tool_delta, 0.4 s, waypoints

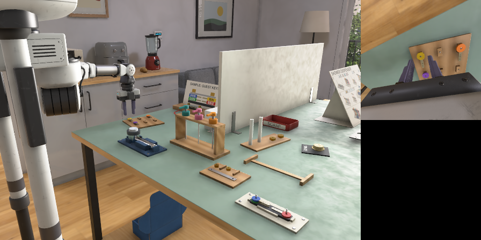R -273 411 1455, 0 100 -1, 84 1 54, 36. Base. Camera 1317, 0 30 95, 100 1 0

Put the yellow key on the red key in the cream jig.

R500500526500500503500 B500500500
